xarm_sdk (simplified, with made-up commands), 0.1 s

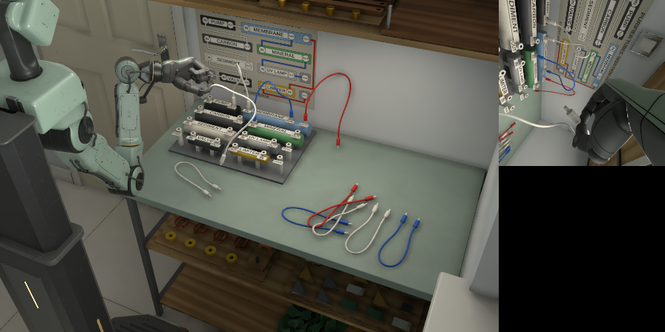R 556 -139 340, -1 -95 -31, 100 -1 0, 0, tips 23 46 130, 25 63 130, 8 55 74, -14 52 66. Base. Camera -678 -902 1249, 67 35 -65, 43 -90 -4
arm.set_servo_cartesian([555.9, -139.2, 339.5, -179.8, 71.9, 89.8])
arm.set_gripper_position(0)
arm.move_thumb(22.8, 46.2, 130.3)
arm.move_index(25.3, 63.2, 129.8)
arm.move_middle(7.9, 54.9, 74.1)
arm.move_ring(-14.3, 52.4, 65.9)
base.move(0.0, 0.0, 0.0)

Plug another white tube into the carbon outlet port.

arm.set_servo_cartesian([555.9, -139.0, 339.4, -180.0, 72.0, 89.7])
arm.set_gripper_position(4)
arm.move_thumb(23.8, 59.9, 121.6)
arm.move_index(27.2, 52.7, 124.2)
arm.move_middle(7.9, 54.4, 74.2)
arm.move_ring(-13.3, 52.0, 66.5)
